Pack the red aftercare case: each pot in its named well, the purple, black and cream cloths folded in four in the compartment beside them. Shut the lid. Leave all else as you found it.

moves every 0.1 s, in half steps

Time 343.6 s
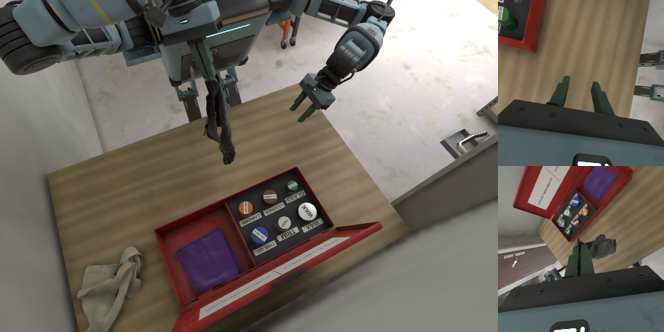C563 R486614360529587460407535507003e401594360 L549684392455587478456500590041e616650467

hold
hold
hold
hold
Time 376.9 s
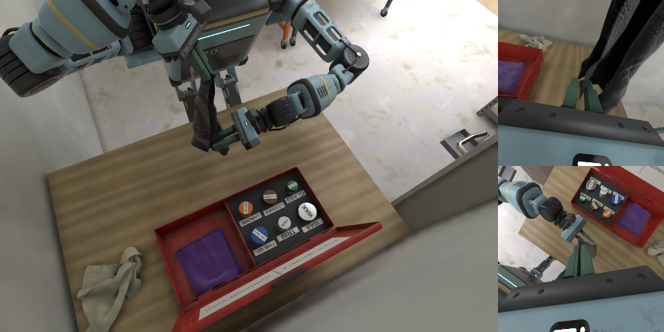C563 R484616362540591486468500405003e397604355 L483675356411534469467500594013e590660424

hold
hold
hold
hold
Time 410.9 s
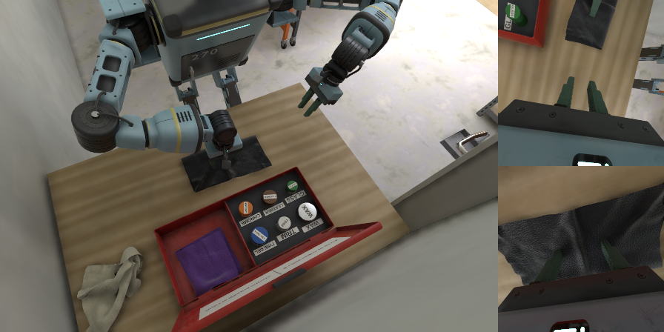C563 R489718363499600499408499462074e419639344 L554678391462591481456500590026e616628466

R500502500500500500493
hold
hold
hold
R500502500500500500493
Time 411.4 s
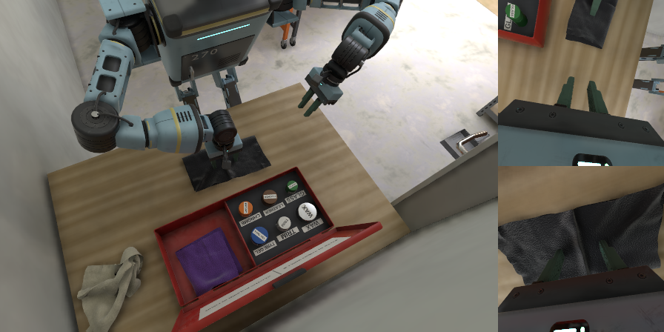C563 R489718363499600499408499462067e419639344 L554678391462591481456500590026e616628466

hold
hold
hold
R501502498500500500493
hold
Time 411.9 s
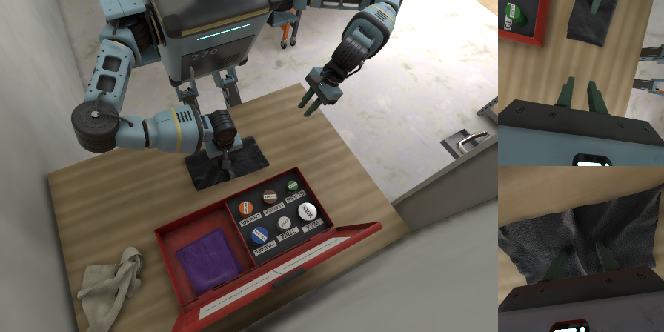C563 R489718363499600499408499462054e419639344 L554678391462591481456500590026e616628466

R500502500
hold
R500502500500500500493
hold
hold
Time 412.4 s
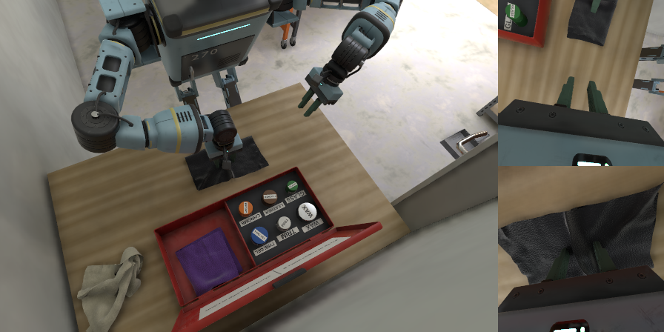C563 R489718363499600499408499462047e419639344 L554678391462591481456500590026e616628466

hold
R500502500500500500493
hold
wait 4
R500502500500500500493
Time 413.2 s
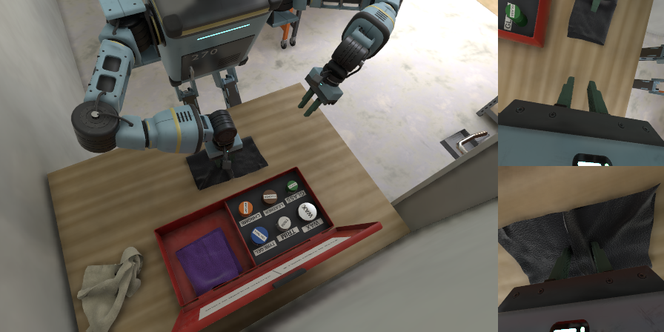C563 R489718363499600499408499462040e419639344 L554678391462591481456500590026e616628466

hold
hold
hold
R500502500500500500493
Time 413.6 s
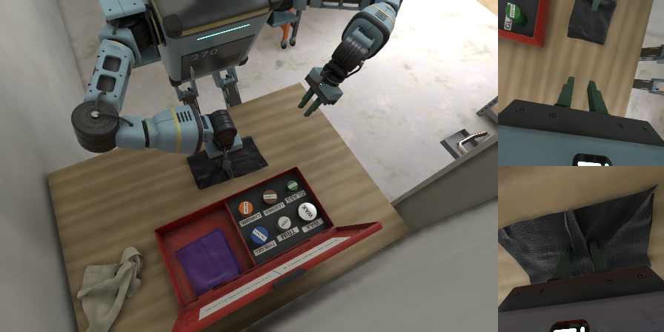C563 R489718363499600499408499462033e419639344 L554678391462591481456500590026e616628466

hold
hold
hold
R500502500500500500493
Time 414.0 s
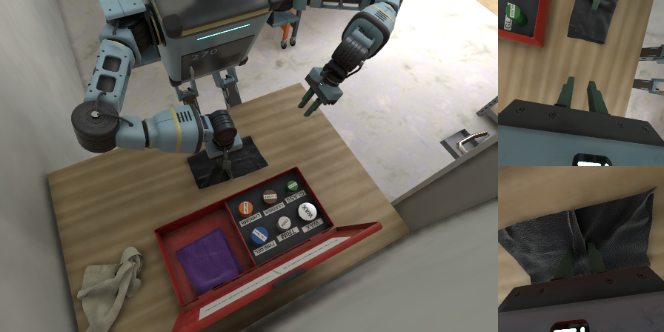C563 R489718363499600499408499462021e419639344 L554678391462591481456500590026e616628466

hold
hold
hold
R500502500500500500493
hold
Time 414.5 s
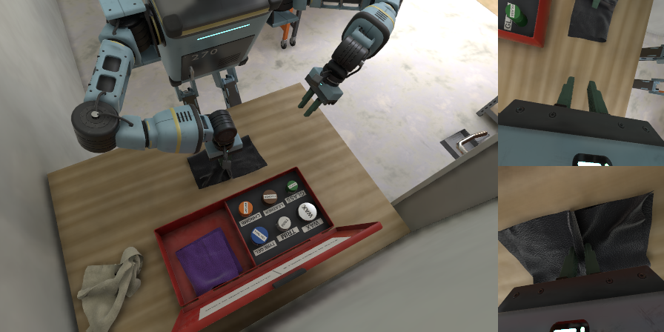C563 R489718363499600499408499462014e419639344 L554678391462591481456500590026e616628466

hold
hold
R498502499500500500494
hold
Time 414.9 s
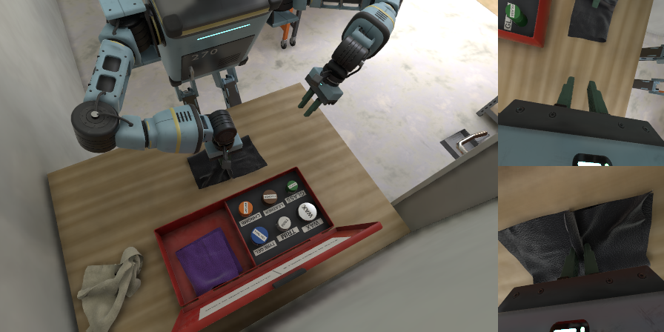C563 R489718363499600499408499462012e419639344 L554678391462591481456500590026e616628466

hold
hold
R500504500499500502494
hold
R501502498500500500500
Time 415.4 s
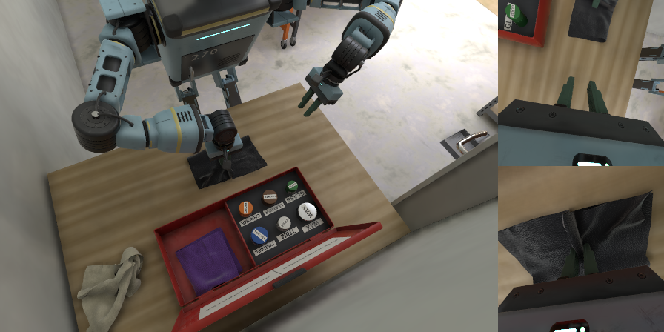C563 R489718363499600499408499462011e419639344 L554678391462591481456500590026e616628466

hold
hold
hold
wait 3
R500490500
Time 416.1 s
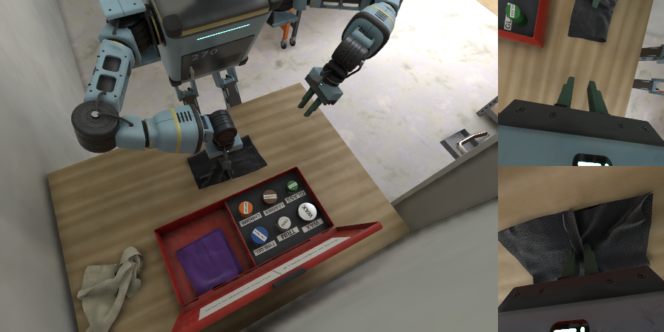C563 R489718363499600500408499462011e419639344 L554678391462591481456500590026e616628466

R500478500
R500468500
R497462501
R500460500
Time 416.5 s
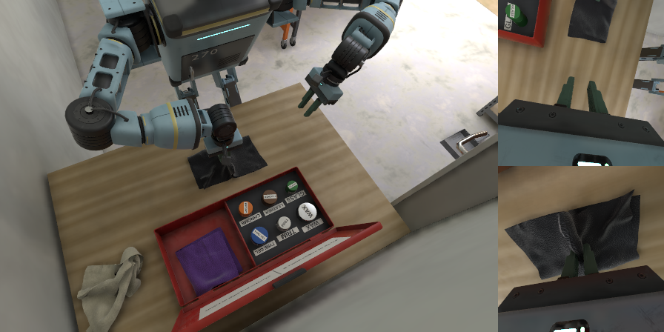C563 R489711363499600499408499462011e418636344 L554678391462591481456500590026e616628466

R500460500
R500462500
R500460500e495472502
R499460502
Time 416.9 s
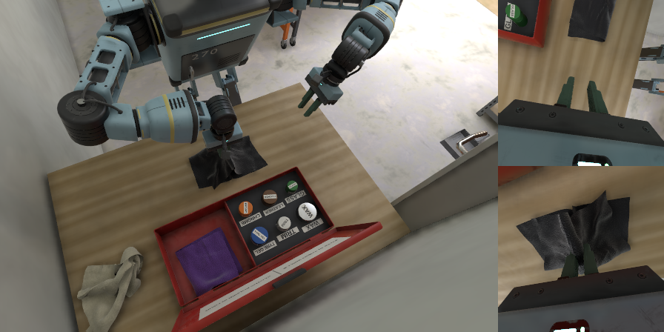C563 R489702362499600499408499462011e417631344 L554677391462591481456500590026e616628466

R500460500
R500464500
R500460500
R496462501
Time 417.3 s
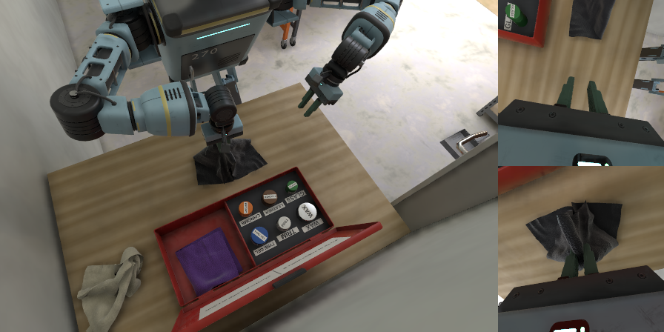C563 R489693363499600499408499462011e416627345 L554678391462591481456500590026e616627466

R493462502500498500500
R489468500500486500500
R485472501500474500500
R482476502500468500500
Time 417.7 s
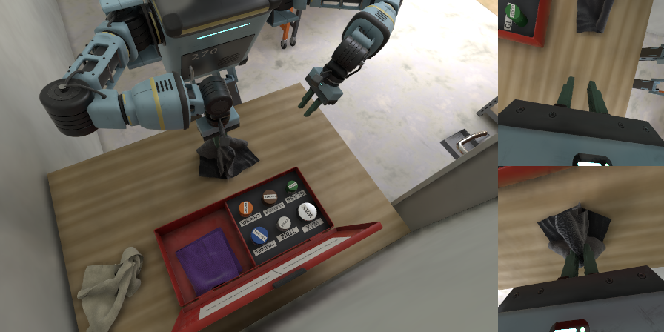C563 R486686363500600499413499450011e413624346 L554678391462591481456500590026e616627466

R478478503500466500500
R477478505500466500500
R475478504500466500500e475488506 Le501500498
R478478503500466500500
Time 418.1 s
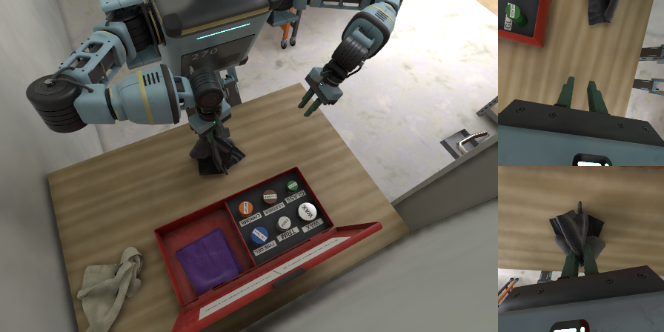C563 R481682364500600499429500429011e407622347 L554678391462591481456500590026e616627466

R478478503500468500500
R480482503501472503500
R482486502501478503500
R491492501500488500500
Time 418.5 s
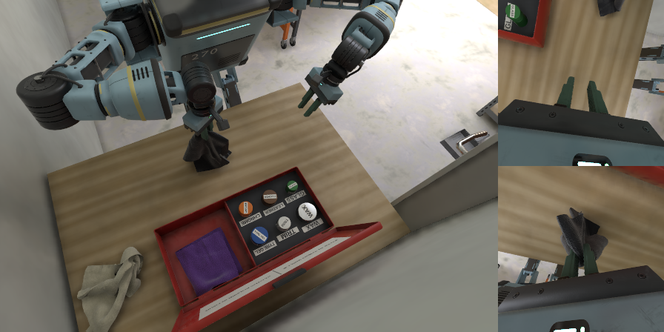C563 R478678364499600500443500418011e403621348 L554678391462591481456500590026e616627466

hold
hold
R500500500500500500500
hold
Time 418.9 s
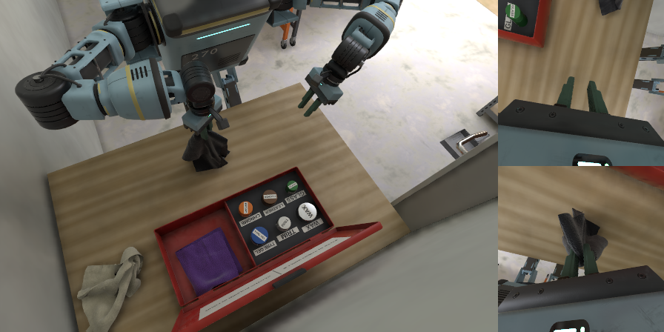C563 R477678365500600500445500417011e402621348 L554678391462591481456500590026e616627466

hold
hold
hold
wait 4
R499506508503506503500
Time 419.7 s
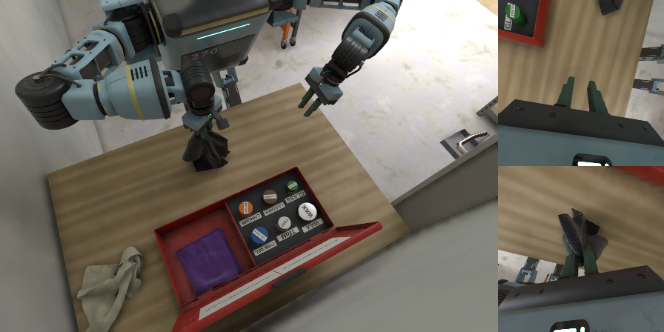C563 R477678365500600500444500417011e402621348 L554678391462591481456500590026e616627466

R497512516507516505500
R494518523508524507500
R492522529509528510500
R491524531511530510500
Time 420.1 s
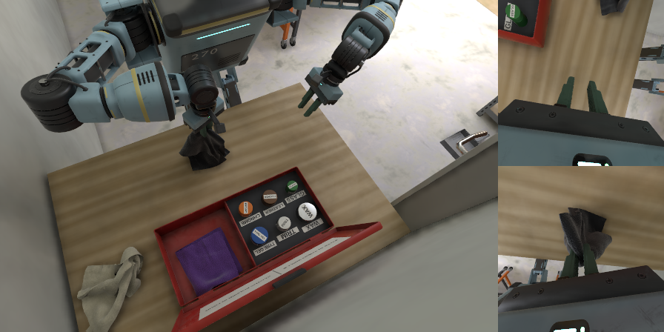C563 R476682370494600507430501429011e404622347 L554678391462591481456500590026e616627466

R493524531511532510500e510506497
R494524530511532510500e511504498
R492524529511530510500
R492526529510528508500
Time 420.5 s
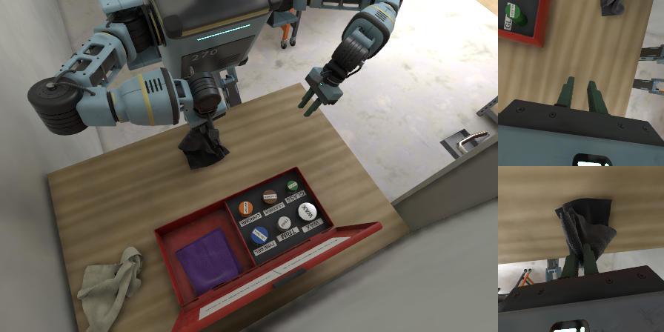C563 R475687377490598517415500448011e406624346 L554678391462591481456500590026e616628466

R492528529508524507500
R493530525505514504500
R493536525
R492538523
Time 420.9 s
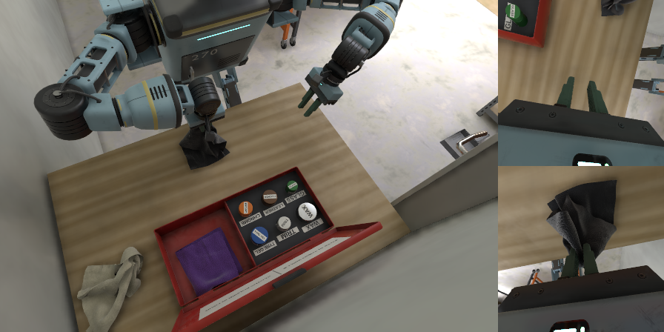C563 R473695383489597521410500455011e407628346 L554678391462591481456500590026e616628466

R493538521
R491538520
R490540522
R491538520e507516498
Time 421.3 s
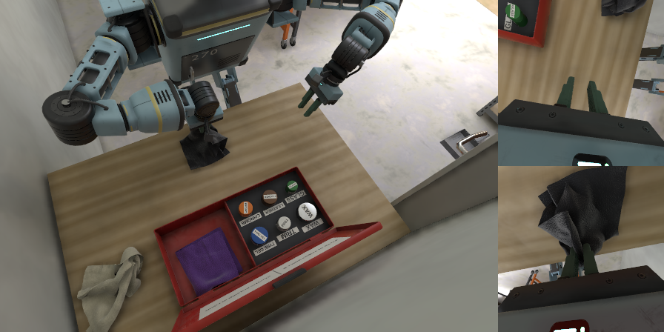C563 R471703387489597521411500455011e408633345 L554678391462591481456500590026e616628466

R491538520e507516498
R493538521e507522498
R493538521500500500504e508520496
R495528515e505516498
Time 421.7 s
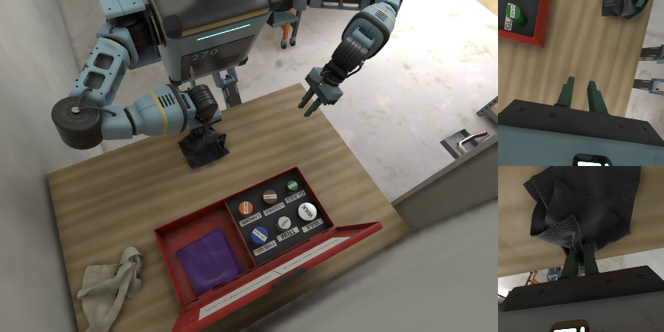C563 R469712392489597521411500455012e410637344 L554678391462591482456499590026e616628466

R497514508500500500516e503508499
R499502502e500502500
R497498501502500501514e497502501
R500490500e496496501
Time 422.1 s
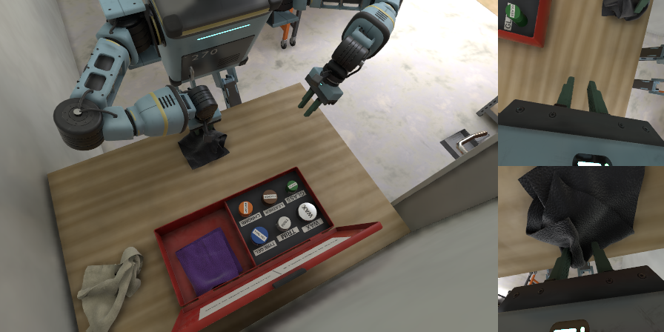C563 R469712392489597522411500455040e410638344 L554677391462591481456500590026e616628466

R501484498e496490501
R499466497e493480502
R498448495e489464502
R494440492e483462505
